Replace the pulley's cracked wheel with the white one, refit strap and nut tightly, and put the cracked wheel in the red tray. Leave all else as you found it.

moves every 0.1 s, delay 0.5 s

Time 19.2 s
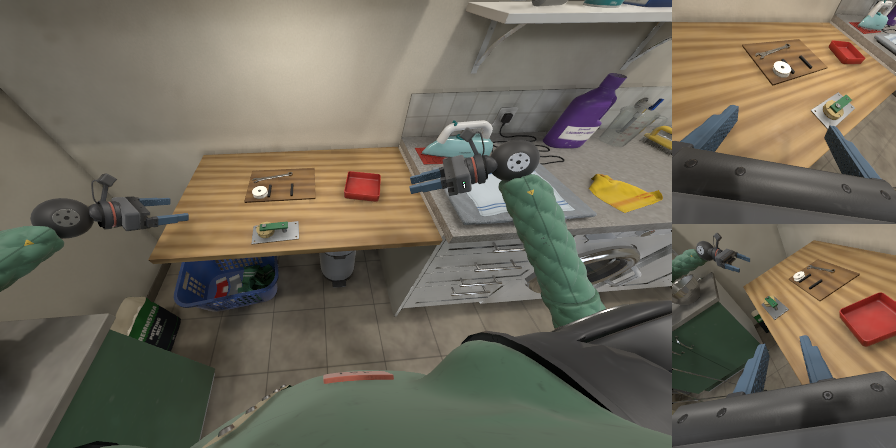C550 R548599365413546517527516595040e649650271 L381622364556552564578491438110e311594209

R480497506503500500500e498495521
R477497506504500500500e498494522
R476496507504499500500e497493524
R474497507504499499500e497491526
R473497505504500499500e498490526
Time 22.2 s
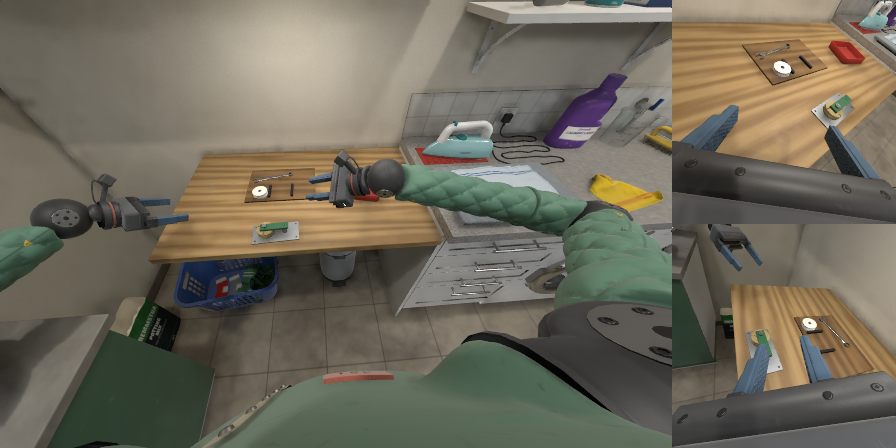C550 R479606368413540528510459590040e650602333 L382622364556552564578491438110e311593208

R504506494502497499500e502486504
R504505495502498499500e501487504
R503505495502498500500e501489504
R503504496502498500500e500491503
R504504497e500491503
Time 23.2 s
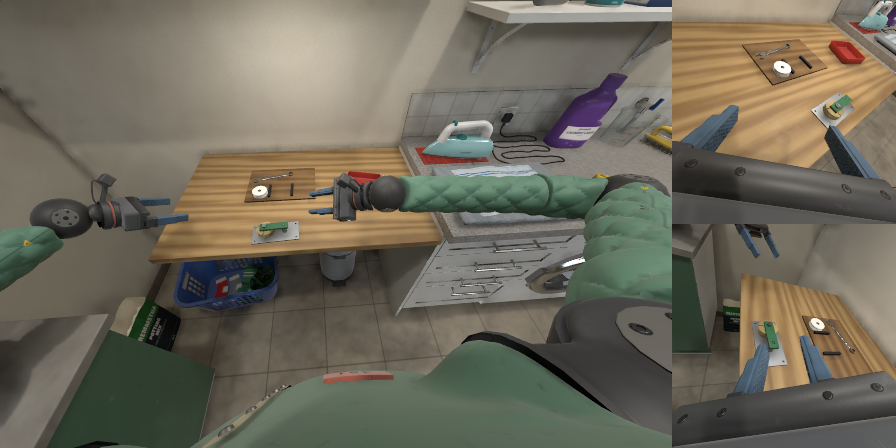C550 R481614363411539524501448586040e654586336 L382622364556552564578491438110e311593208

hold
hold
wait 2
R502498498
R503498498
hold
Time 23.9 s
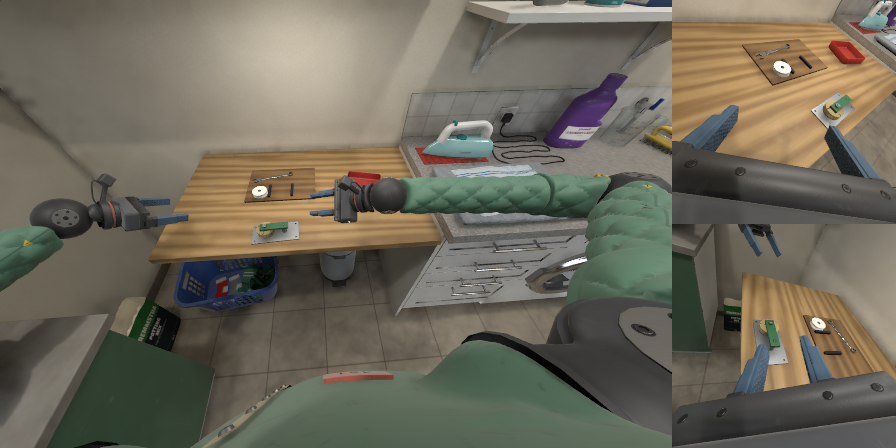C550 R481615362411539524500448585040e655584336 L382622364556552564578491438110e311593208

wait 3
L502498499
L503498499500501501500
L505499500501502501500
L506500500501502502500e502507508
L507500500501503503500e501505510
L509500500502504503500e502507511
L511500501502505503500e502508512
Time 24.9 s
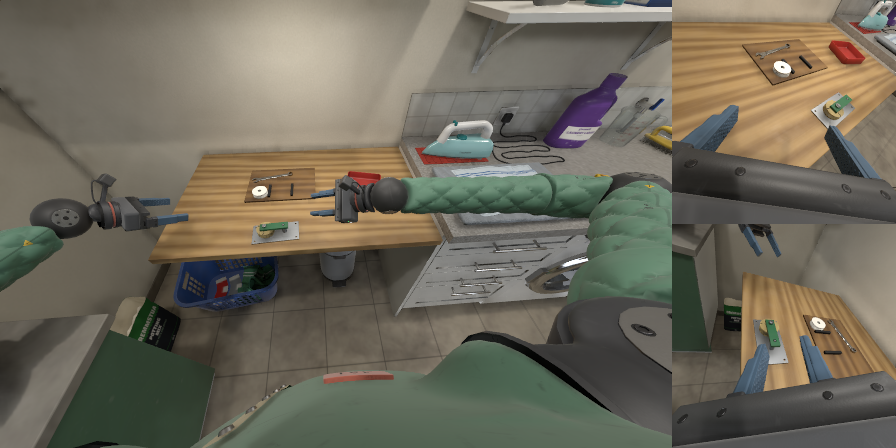C550 R481615362411539524500448585040e655584335 L382622364556552564578491438110e311593208

L512501501502506504500e502507514
L513500502503506504500e502507515
L515501501503506505500e502507515
L516501501503508506500e502507517
L518501502504509506500e502506519
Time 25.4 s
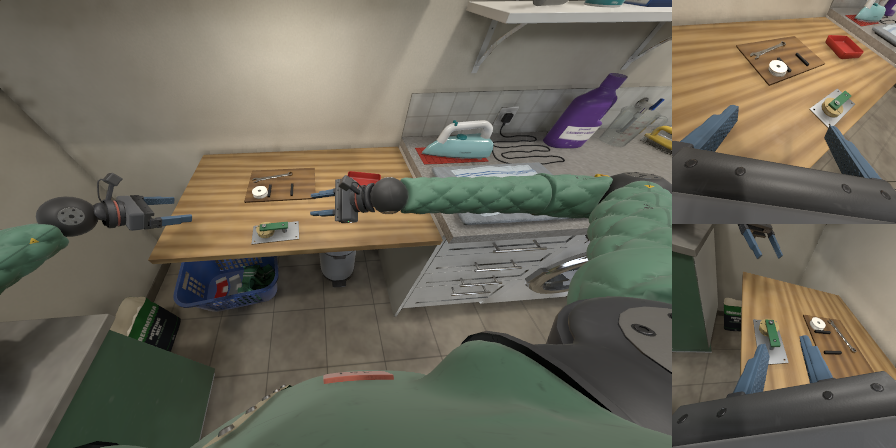C550 R481615362411539524500448585040e655584335 L385622364558553562575495434110e311594211

L519501502504509506500e502505520
L519501502504509507500e502504521
L520501501504510507500e502504522
L521501501505511507500e503504523
L521500501505512508500e503503524
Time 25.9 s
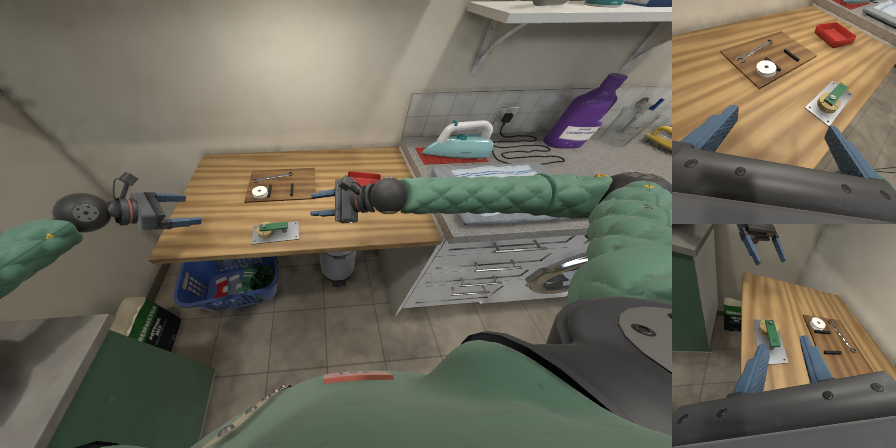C550 R481615362411539524500448585040e655584335 L391624365560555559568504427110e311595216

L521500501505512509500e503500526
L521501501506513509500e502498526
L521501500506513508500e502496525
L522500500506514509500e503497527
L521500500506514509500e503496527
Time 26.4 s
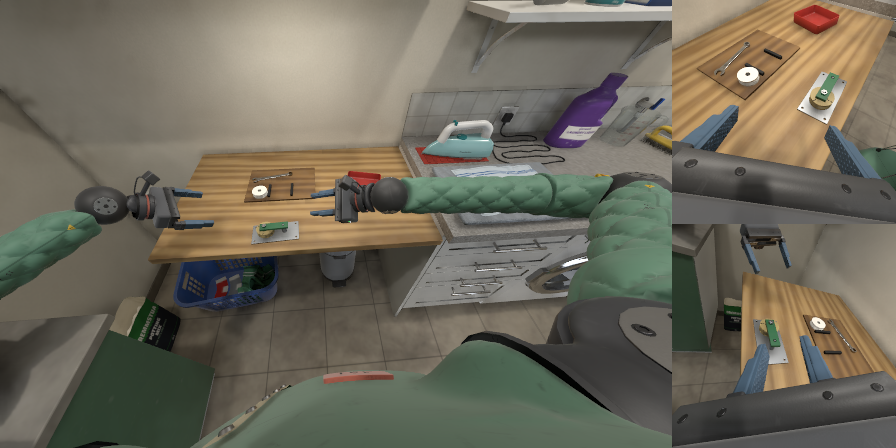C550 R481615362411539524500448585040e655584335 L402625367563558551551519416110e312595225

L520501499506514509500e503494527
L518500498505514510500e503492526
L517500498506514510500e504491527
L516501498506514510500e504490526
L515501498505514510500e504489527
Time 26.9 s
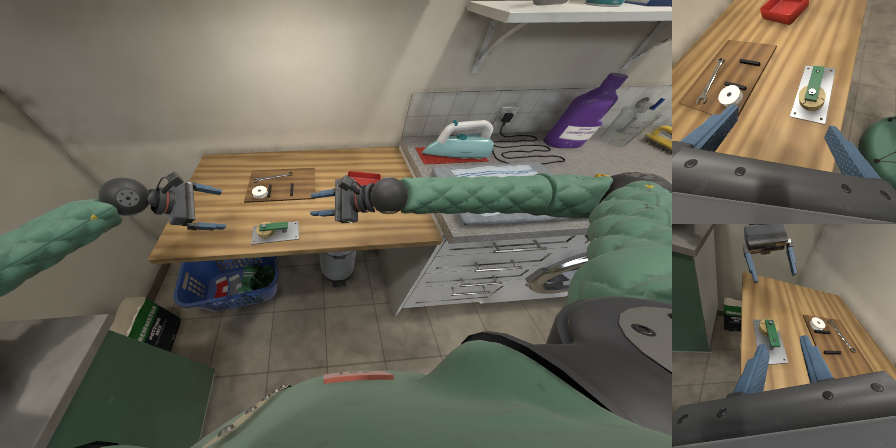C550 R481615362411539524500448585040e655584335 L411626368565563543528533410110e312592237

L513500498505514510500e504487526
L511501497505514510500e504485525
L510500497505514509500e504485523
L508500497505514509500e504485522
L506500497505513509500e504486520
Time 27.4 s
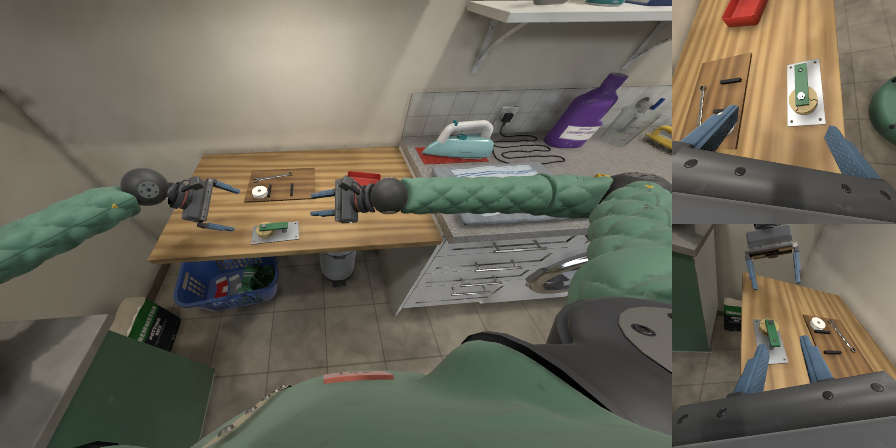C550 R481615362411539524500448585040e655584335 L422628368562571532493546411110e313587248

L505500497504512509500e504486519
L504500497504512509500e504483519
L503500497504512509500e505484519
L501500497503511508500e504485516
L499500497502510507500e504484515
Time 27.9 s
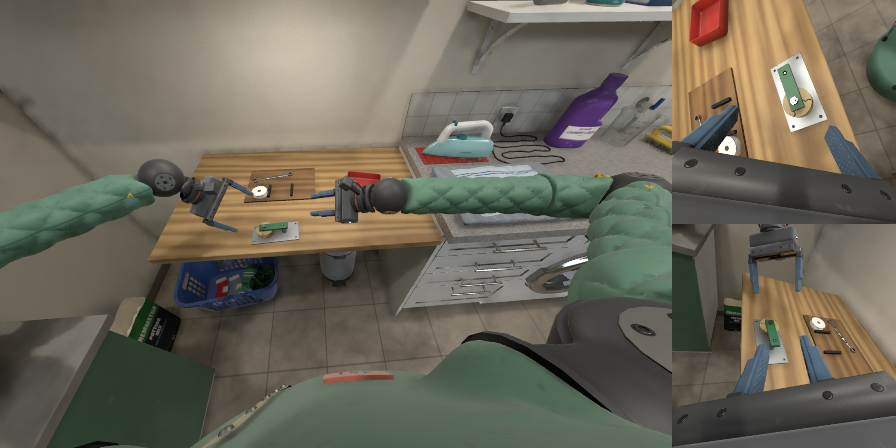C550 R481615362411539524500448585040e655584335 L428629367556580524462550422110e314578259

L499499497502510507500e504485514
L499499498502509507500e504489513
L498499498502508506500e504487512
L497499498502507506500
L497498498502506505500e504489510
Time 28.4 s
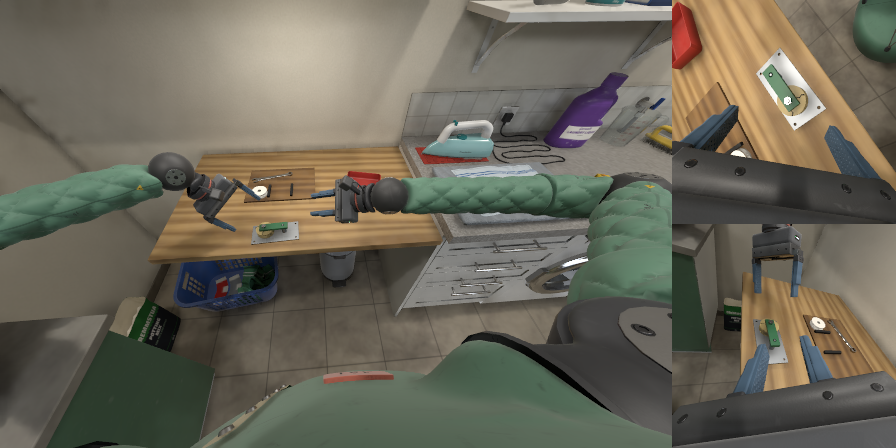C550 R481615362411539524500448585040e655584335 L429630366548586519440547436110e315569267

L498499497501506504500
L498498498501505504500e504492509
L498499499501503503500
L499499499501502502500
L499500498500502501500
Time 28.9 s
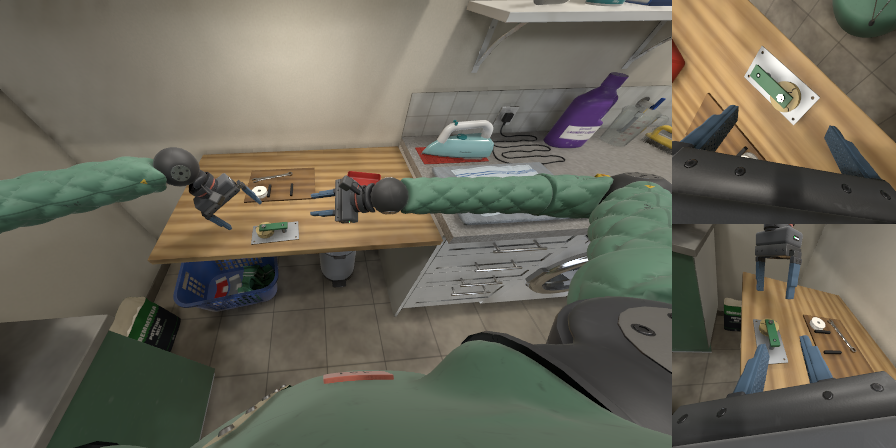C550 R481615362411539524500448585040e655584335 L428630365539591515424541450110e316561271

L499498499500501501500
hold
hold
hold
hold
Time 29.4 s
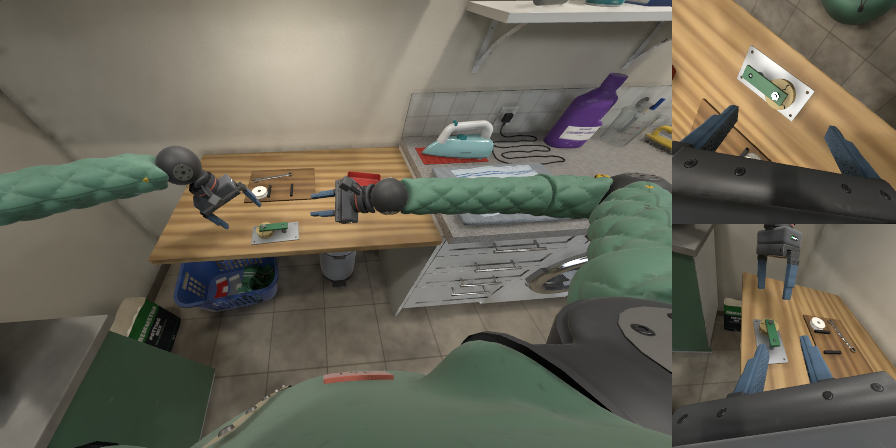C550 R481615362411539524500448585040e655584335 L427630365534593513418537457110e316557273

L500498498
L501497498
hold
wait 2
R500501501498500497500 L505498500500503504460e507495515
R501505504494500494500 L512496502499507508460e514490529
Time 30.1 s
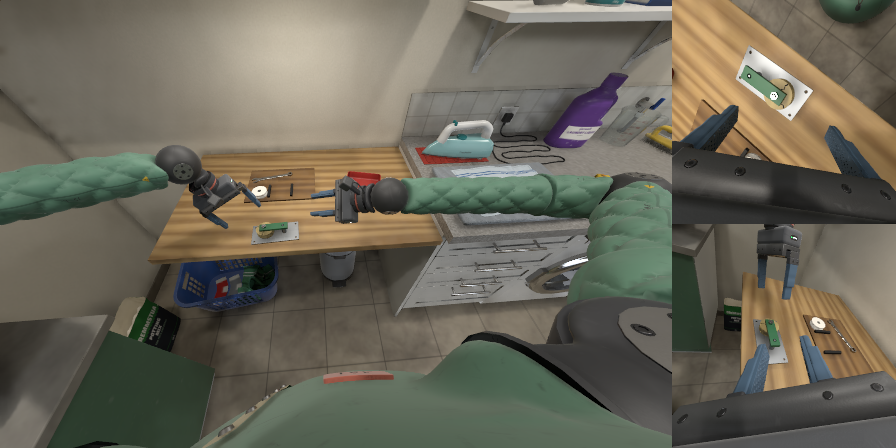C550 R481615362411539524500448585040e655584335 L427630364533593513417536458110e316557273

R502509508490500491500 L520493504498511512460
R503511510488499488500 L524494505497513515460
R503510511487499486500e484468524 L523496505497514516460
R503511509486500486500e482473523 L517501504497514515460
R502512508486500486500 L509506501497511512460
R502511509486500486500 L503508498498508509464
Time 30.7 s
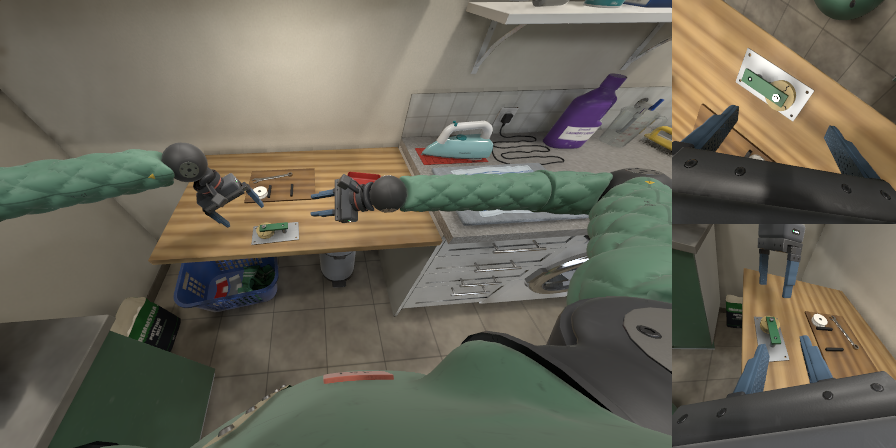C550 R482617363413544522498451587040e654581337 L429629365529595511413531462100e319554279

R501510509486500487500 L499506498499504505500
R502509508487500488500
R502507506490500490500
R501505504493500492500
hold
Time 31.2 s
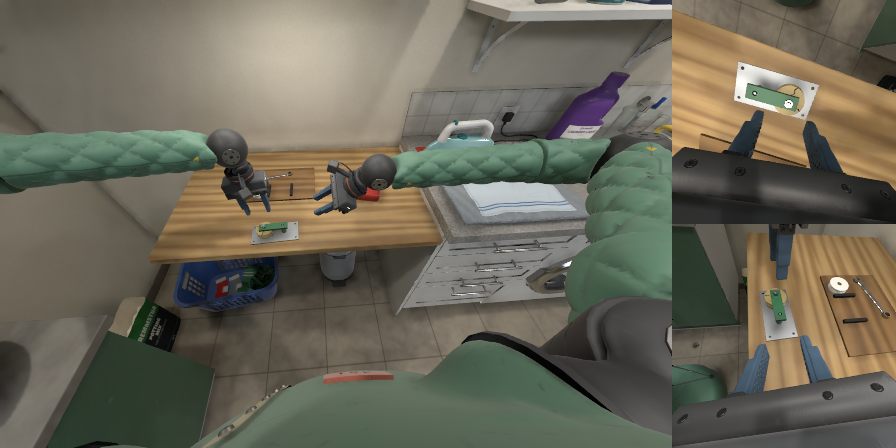C551 R483623368426567508489476596040e647567346 L439629367504600501402504483040e332547299

R500500500
R500499499
hold
hold
hold
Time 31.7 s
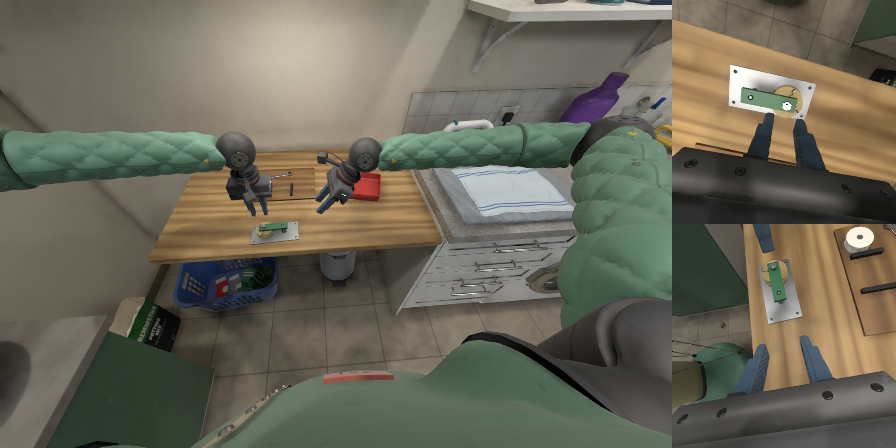C551 R484628373441580493486499599040e639563353 L439631367500600500401500487026e335547302

L499499499
R498499499
hold
L499499498
R499498498
hold
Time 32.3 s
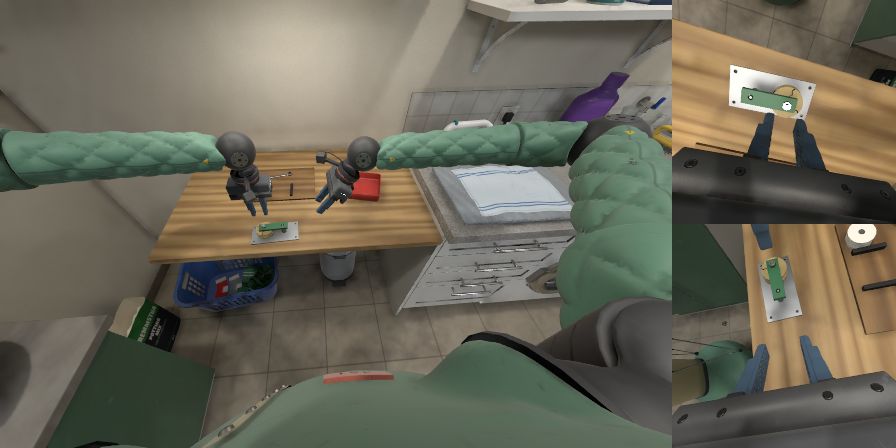C551 R484628373441581492486500599040e639563354 L439631367500600500401500487026e335547302

L499503499
L498512499
L498521499e504512505
Re494498504 L497529498500499500500e503515506
L497529498e502517503
L498521498e502514503
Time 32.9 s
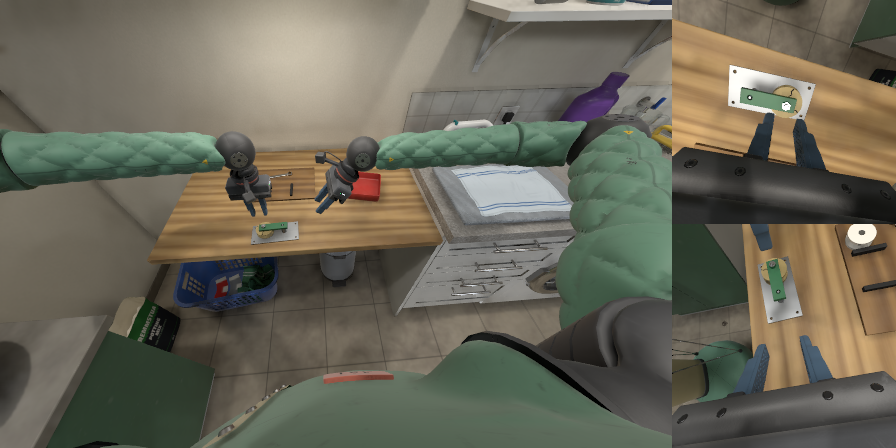C551 R484628373441581492486500599040e638563354 L439631367500600500401500487026e334547302

L499514498e505511505
L500505499
hold
hold
L499498499500500500474
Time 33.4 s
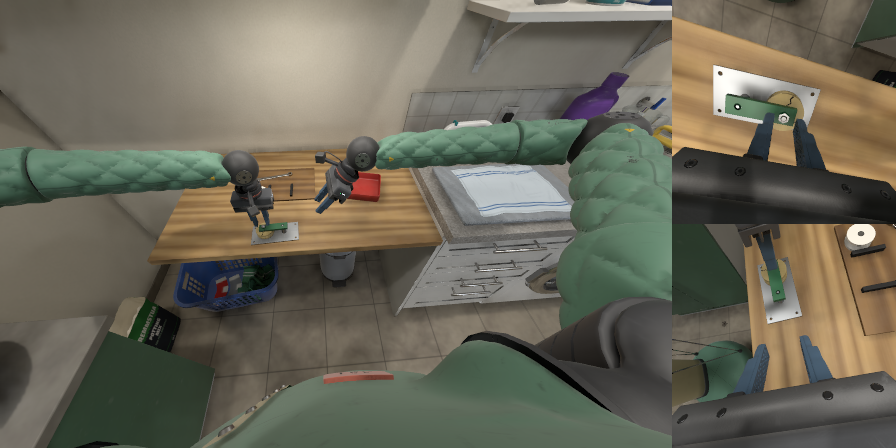C551 R484628373441581492486500599040e638562354 L438643367500600500401500486026e335553302

hold
hold
hold
hold
hold
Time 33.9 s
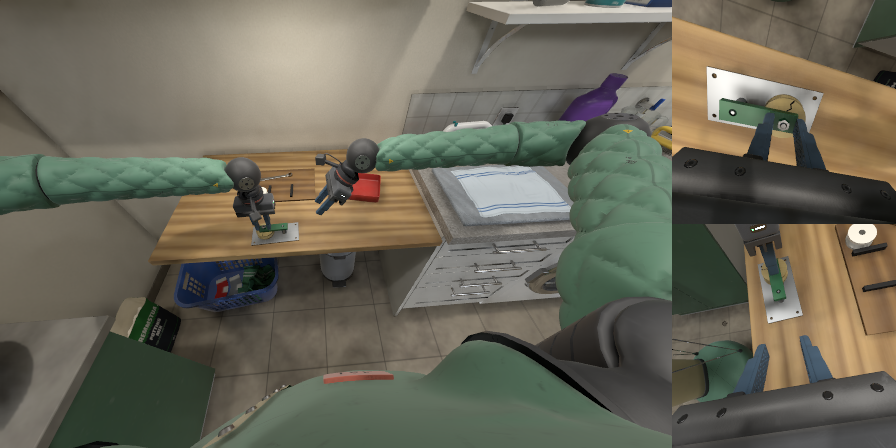C551 R484630373441581492486500599040e638563354 L438648367500600500401500486026e335556303

L500501499
L500502499500499500500
L500503499500494500500
L500503499500488500500
L500503499500484500500
L500503499500482500500
L500503499500481500500
L500503499501481499500
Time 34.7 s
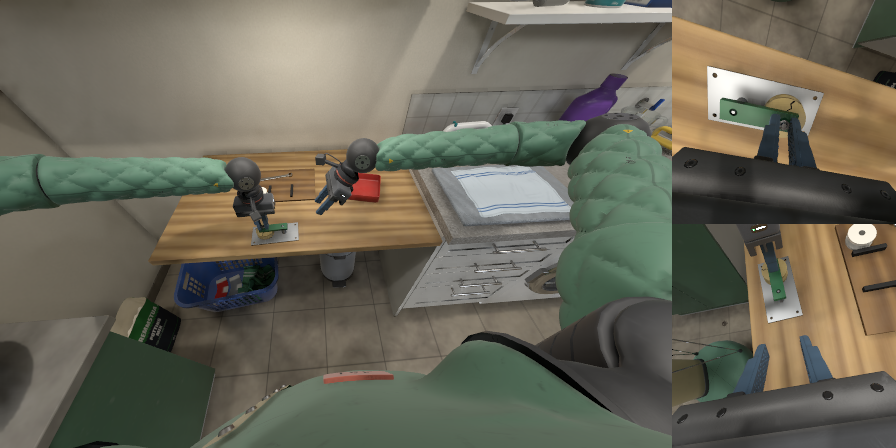C551 R484630373441581492486500599040e638563354 L438648367500600500401500484012e335556303

L500501499501481499500
L500499499500482500500
L500499499500489500500e502500503
hold
hold
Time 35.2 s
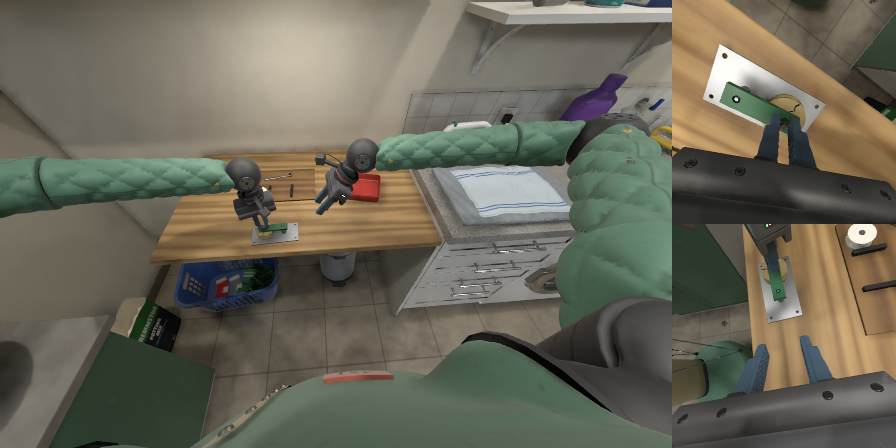C550 R484630373441581492486500599040e638563354 L438648367500600500410499455012e335557303

hold
L500499499500485500500
L500499499500469500500
L500499499500458500500
L500499499500451500500
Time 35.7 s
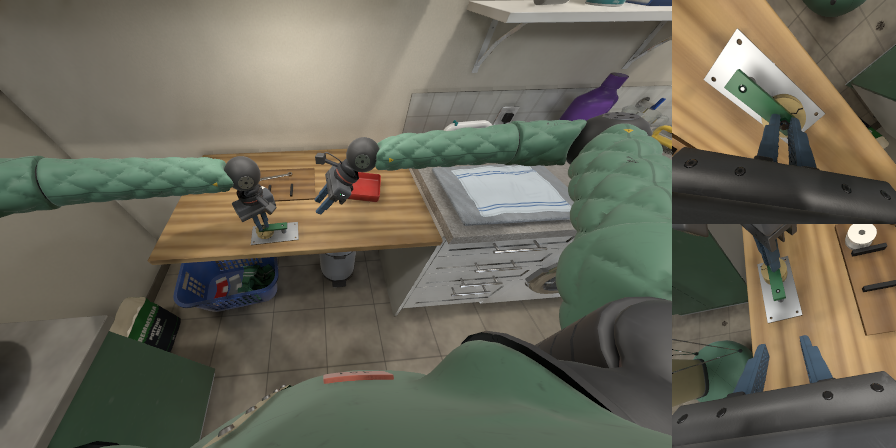C551 R484629373441581492486500599040e638563354 L438648367500600500421500438012e335557302

L500499499500449500500e500508500
L500499499500449500500
L500499499500448500500
L500499499500448500500e502510501
L500499499500448500500
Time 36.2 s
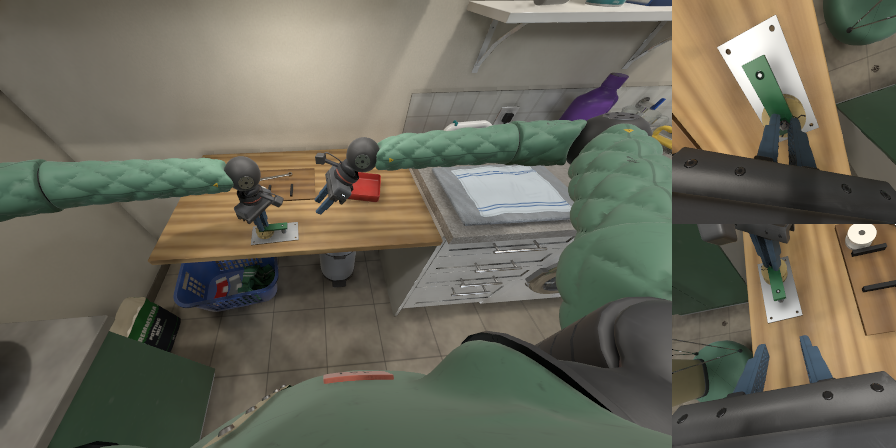C551 R484629373441581492486500599040e638563354 L438648367500600500460500408012e335559302

L500499498500448500500
L500499498500448500500e502510501
L500499499500448500500
L500499499500448500500
L500499499500447500500e502509501
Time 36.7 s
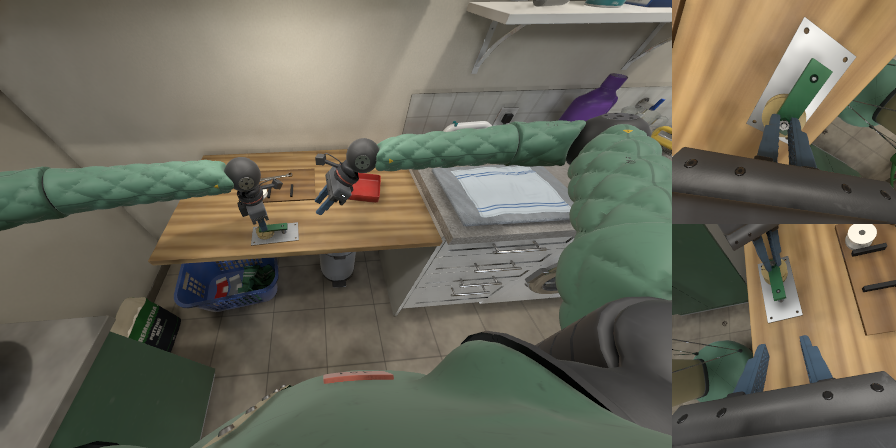C551 R484630373441581492486500599040e638563354 L438648367500600500552500415012e334564301

L500499499500448500500
L500499499500449500500
L500499499500448500500
L500499498500447500500e503510501
L500499498500448500500
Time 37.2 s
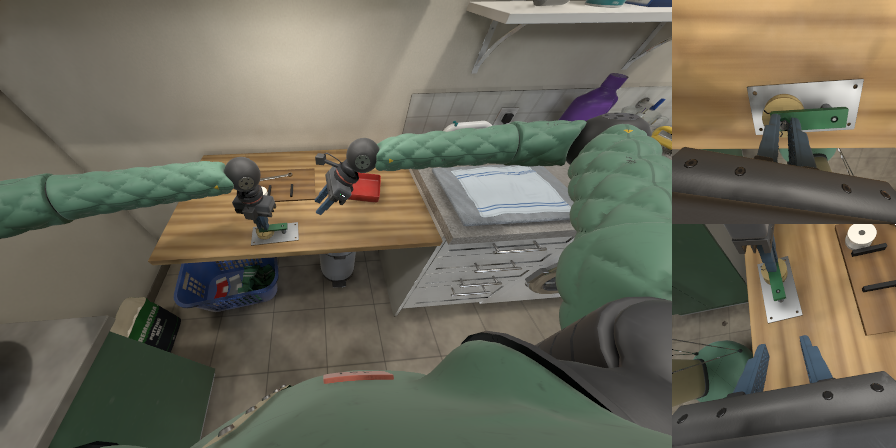C551 R484630373441581492486500599040e638563354 L438648367500600500600500496012e334568299

L500499499500449500500
L500499499500448500500e503511501
L500499499500449500500
L500499499500459500500
L500499499500470500500
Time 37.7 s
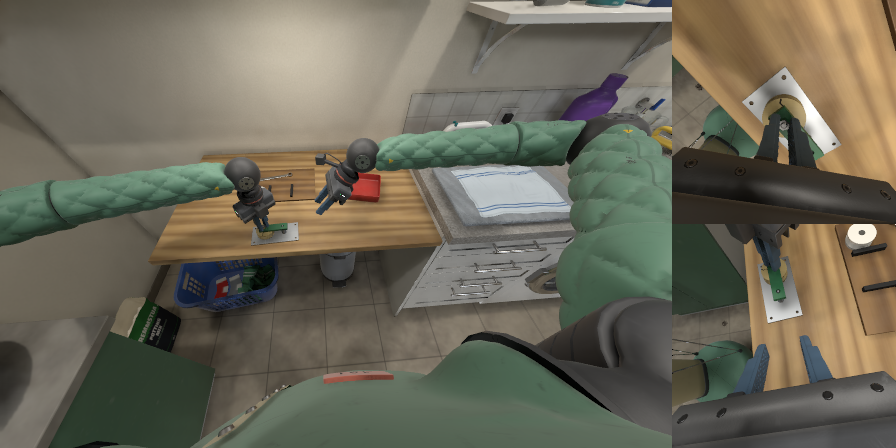C551 R484630373441581492486500599040e638563354 L438648367500600500560500580012e334572298

L500499499500484500500
hold
L500499499500499500500
hold
hold
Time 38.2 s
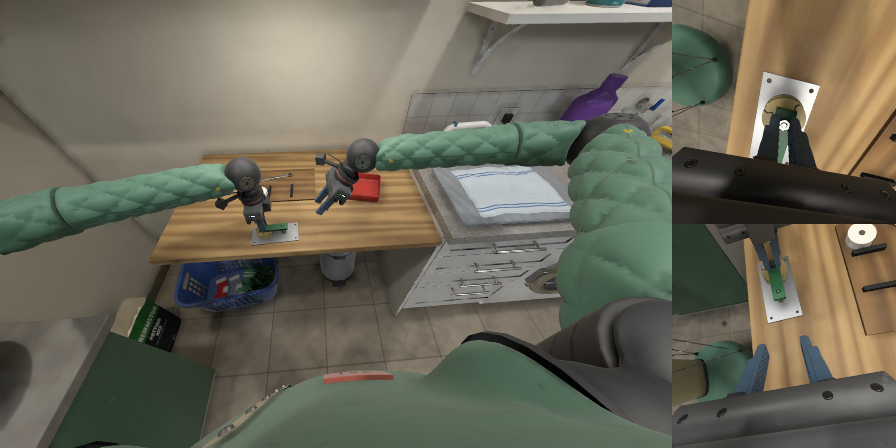C551 R484630373441581492486500599040e638563354 L438648367500600500479500598012e334577297

L500499499500500499510
L500499499500500499508
hold
hold
L499498499500503500500
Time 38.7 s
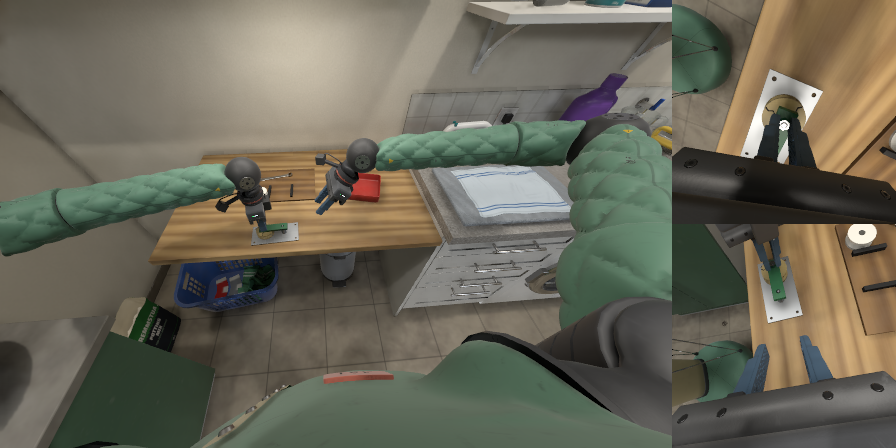C551 R484630373441581492486500599040e638563354 L438648367500600500470500595012e334578297

L499498498500516500500
L499498498500530500500e502492505
L500499499500543500500
L500498500501550500500
L500499499501552500500
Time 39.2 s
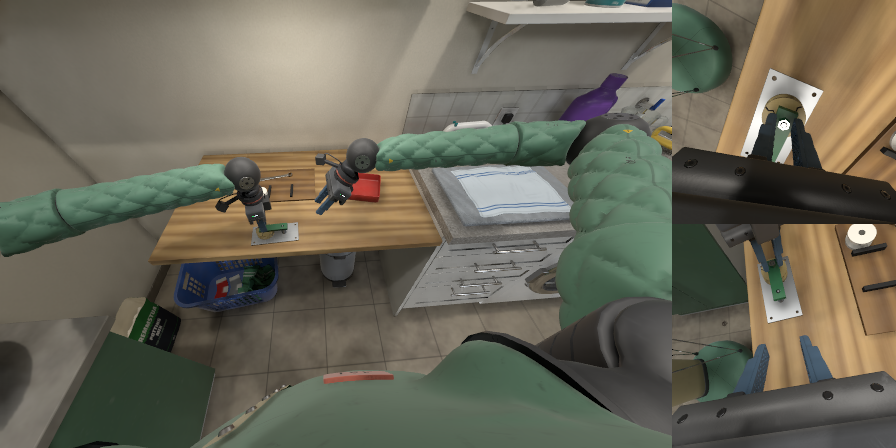C551 R484630373441581492486500599040e638563354 L438648367500600500470500595020e334579297

L499499499500553500500e502491505
L499498499500552500500
L500498499500553500500
L500499498500554500500e502492505
L500498499500552499500
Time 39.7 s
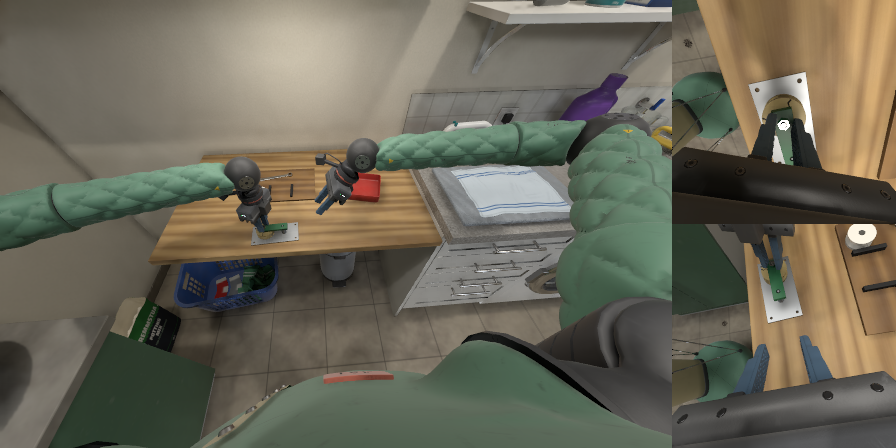C551 R484630373441581492486500599040e638563354 L438648367500600500539500592020e333575298

L500498499500553500500
L500498499501552500500e503492505
L500499499500553500500
L500499499500554500500
L500499499500553499500
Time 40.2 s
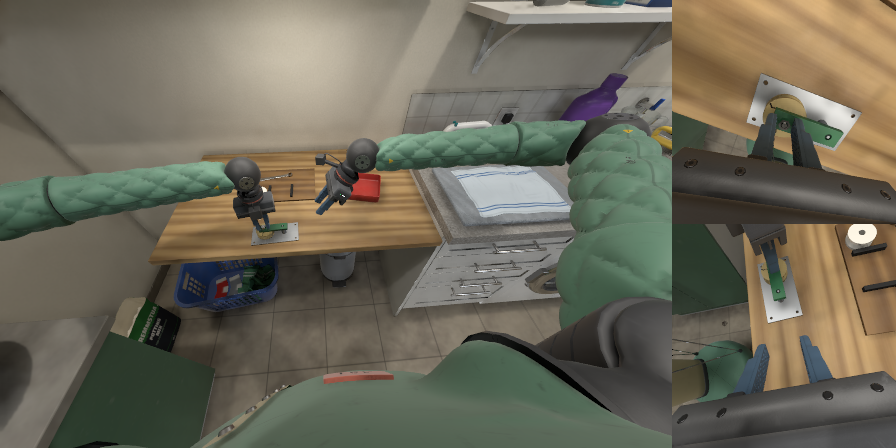C551 R484630373441581492486500599040e638563354 L438648367500600500598500518020e334569299

L499498499500553499500e503494504
L499498499500552500500
L500498499500554500500
L500499498500554500500e503493505
L499498499500552500500
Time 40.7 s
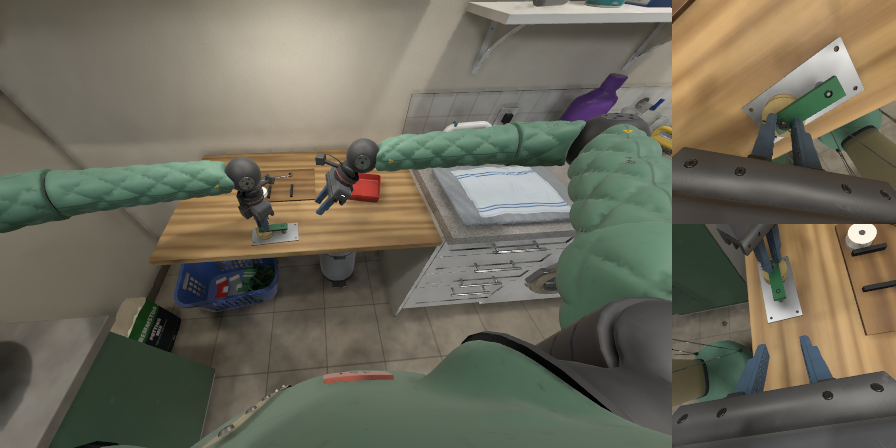C551 R484630373441581492486500599040e638563354 L438648367500600500576500435020e334565300

L499498499500552500500
L500499499500553499500e503496504
L500499499500553499500
L499498499501553500500
L499499498500552500500e504495505
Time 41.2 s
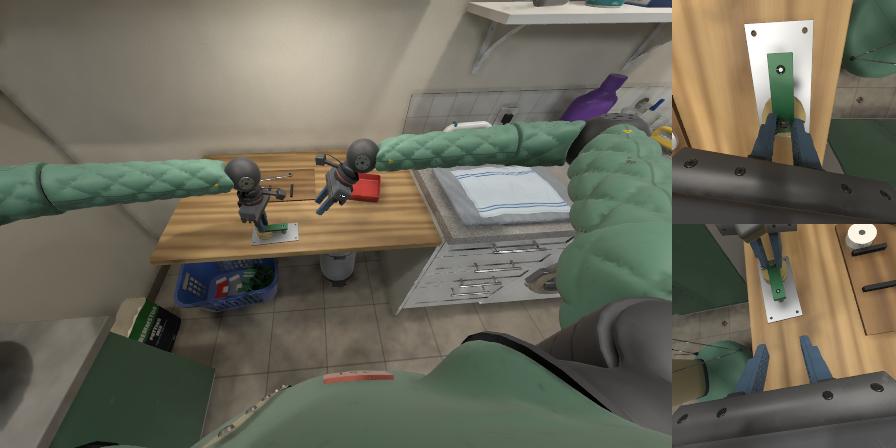C551 R484630373441581492486500599040e638563354 L438648367500600500487500401020e334561301

L500499498500551500500
L500498499500542500500
L499499499500530500500
L499499499500517500500
hold
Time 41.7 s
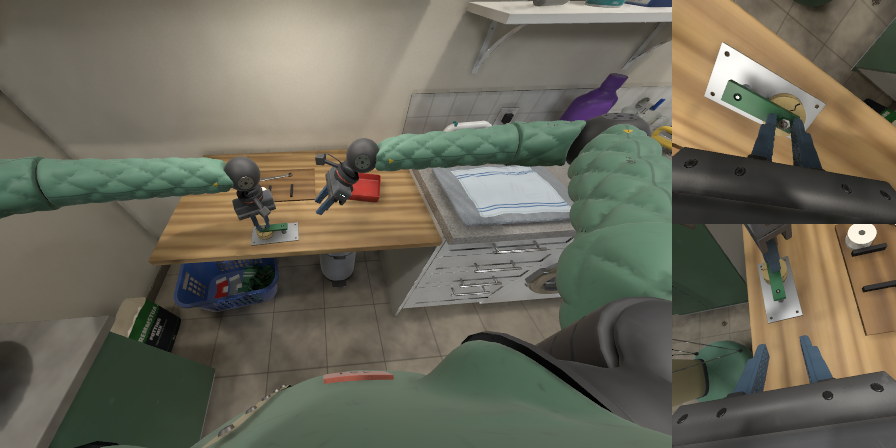C551 R484630373441581492486500599040e638563354 L438648367500600500406500465020e335557302

hold
L500499499500500500480
hold
hold
hold
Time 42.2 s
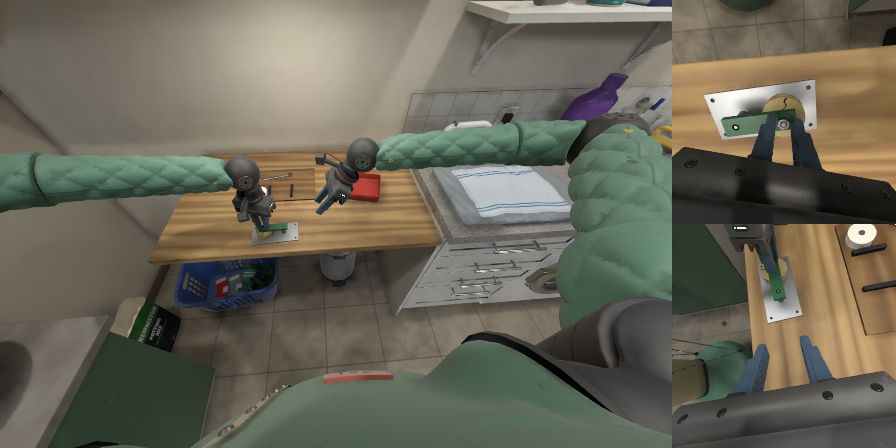C551 R484629373441581492486500599040e638563354 L438647367500600500402500522020e335555303

L499498498500497500500
L499498498500484500500e503502503
L500498499500469500500
L500498499500458500500
L500498499500451500500e501509501
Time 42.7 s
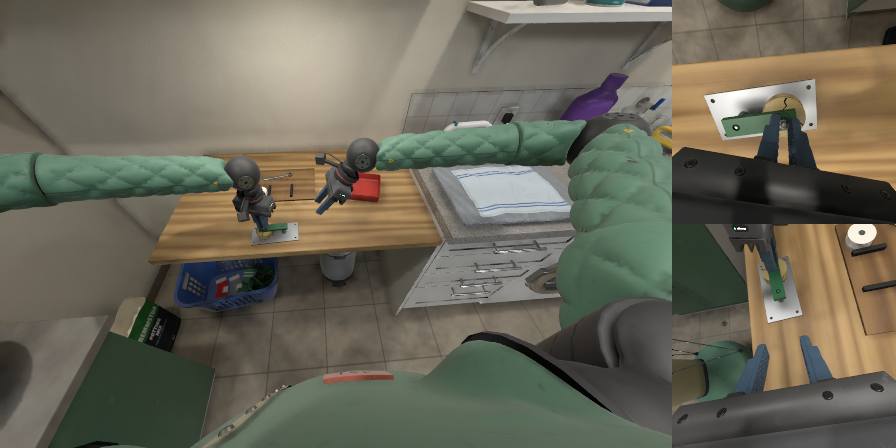C551 R484629373441581492486500599040e638563354 L438647367500600500403500522012e335555303

L500498499500448500500
L500498499500447500500e501508501
L500498499500447500500
L500498499500447500500
L500498499500448500500e501507501
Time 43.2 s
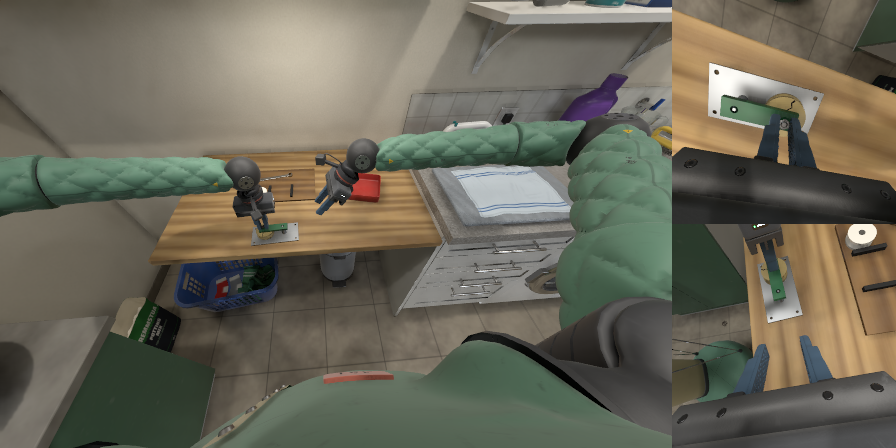C551 R484630373441581492486500599040e638563354 L438648367500600500404500472012e335556302

L500498499500447500500
L500498499500447501500
L499498499500447501500
L500498499500447500500e502510501
L500498498500447500500
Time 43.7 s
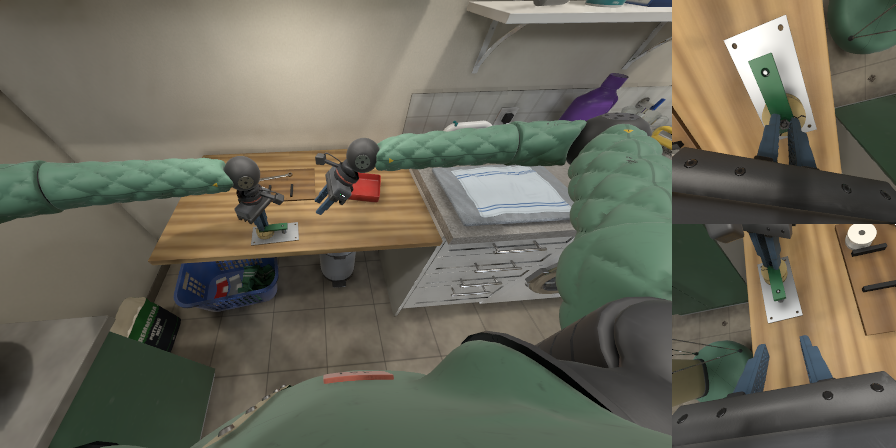C551 R484629373441581492486500599040e638563354 L438647367500600500470500405012e334560301

L500498498500447500500
L500498499500447500500e502510501
L500498499500448500500
L500498499500448500500
L499498499500446500500e503510501
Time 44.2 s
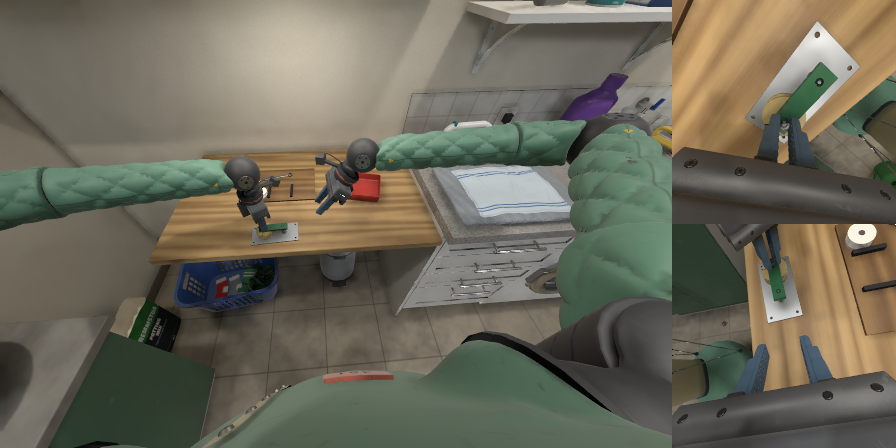C551 R484630373441581492486500599040e638563354 L438648367500600500564500423012e334564300

L499498499500447500500
L500498499500447500500
L500498498500446500500e503511501
L500498498500447500500
L500498499500446500500e504510502
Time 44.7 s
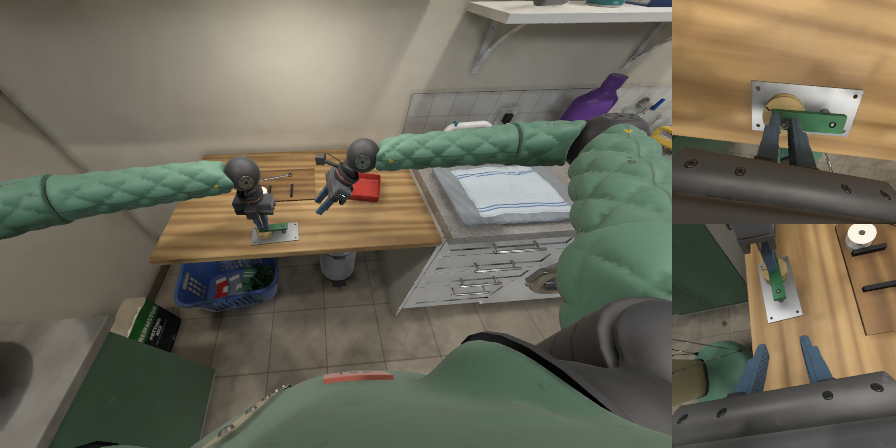C551 R484630373441581492486500599040e638563354 L438647367500600500600500501012e334569299

L500498499499446500500
L499498499499449500500
L499498499500458500500e503508501
L500498499500470500500
L500498499500484500500
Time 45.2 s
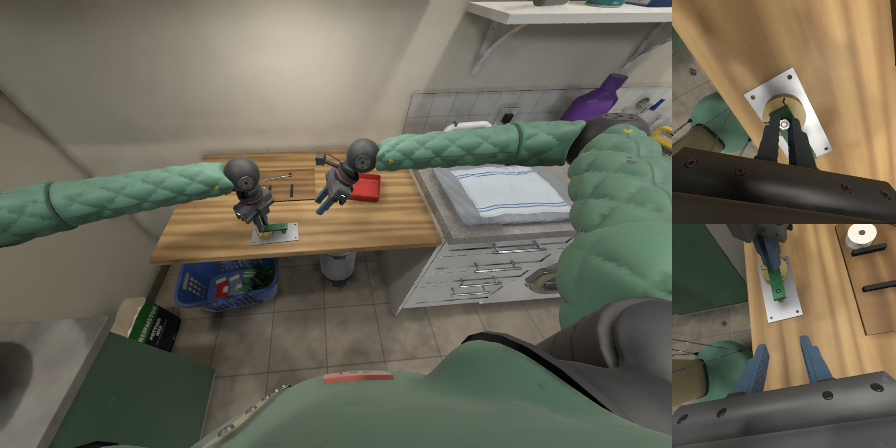C551 R484630373441581492486500599040e638563354 L438647367500600500545500589012e333573298

L500498498500494500500
hold
hold
hold
hold
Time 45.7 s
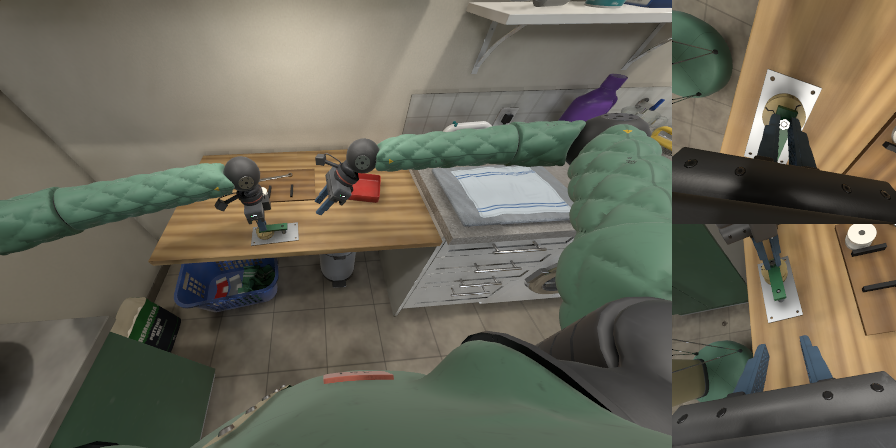C551 R484630373441581492486500599040e638563354 L438648367500600500475500597012e333577297

hold
L500497498
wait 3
L500497499500500500510
L500497499500500500508
hold
hold
L499499499500508500500
L499500499500523500500
L500499499500537500500e502494505
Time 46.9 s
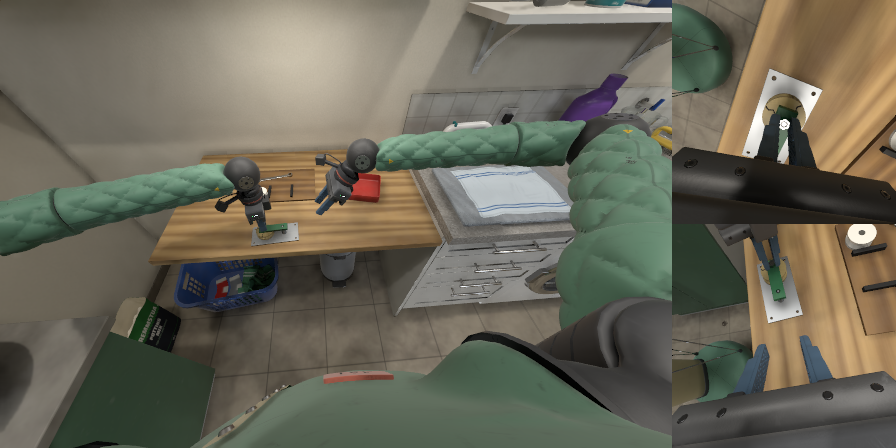C551 R484630373441581492486500599040e638563354 L438648367500600500470500595012e333578297

L500499499500547500500
L500498499501552500500
L500499499501553500500e502491505
L500498499500554500500
L500498499500552500500
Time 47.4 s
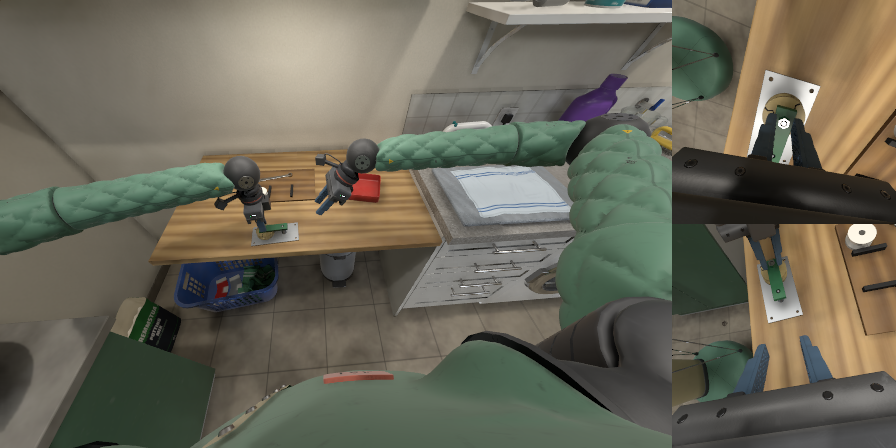C551 R484630373441581492486500599040e638563354 L438647367500600500485500599020e333577297

L500499499500552500500e501492504
L499498499500553500500
L499498499500554500500
L500499499500553499500
L500499499500552499500e503492505
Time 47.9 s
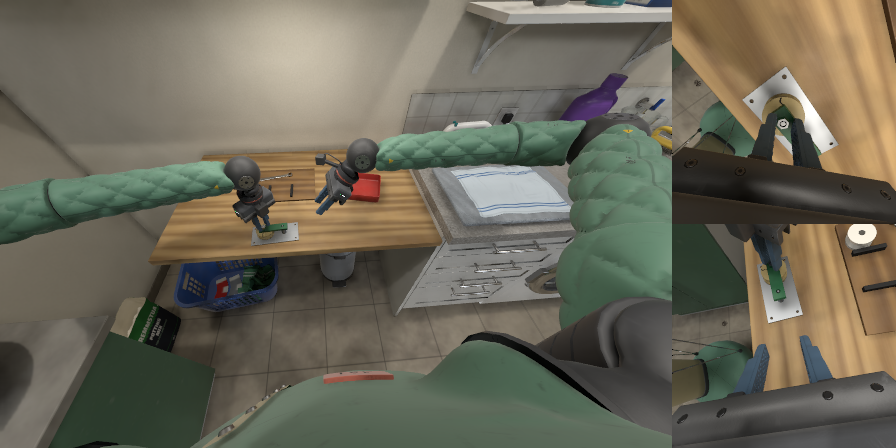C551 R484630373441581492486500599040e638563354 L438647367500600500571500570020e334571299

L500499498500552500500
L500498499501553500500
L500499499500552500500
L499499499500553500500e502494504
L500499499500554500500
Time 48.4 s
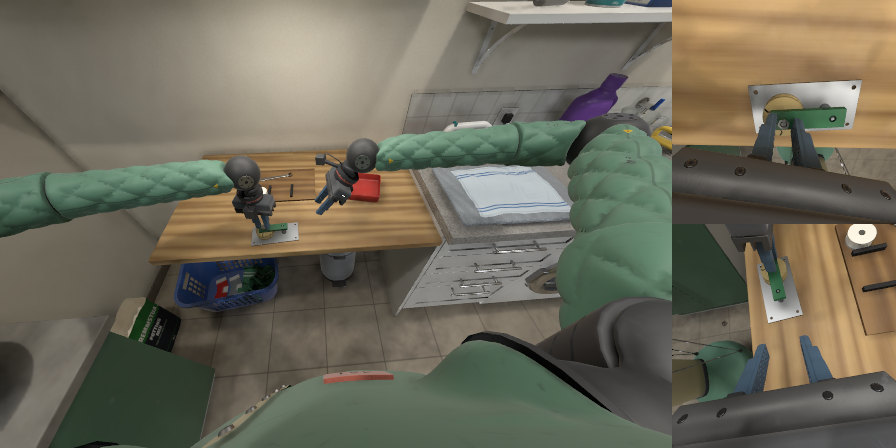C551 R484630373441581492486500599040e638563354 L438647367500600500598500479020e334567300

L500498499500553500500
L500498498500554500500e504494505
L499498498500553499500
L499499499500553499500
L499500499500553500500e505495506
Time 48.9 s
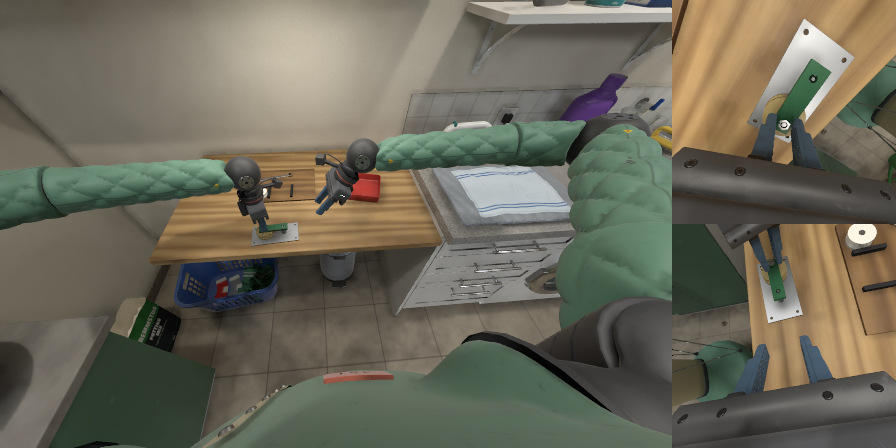C551 R484630373441581492486500599040e638563354 L438647367500600500546500411020e334563301

L500498499500553500500
L500498499500554500500
L499499498500553500500e503496504
L499498499500547500500
L500498499500536500500
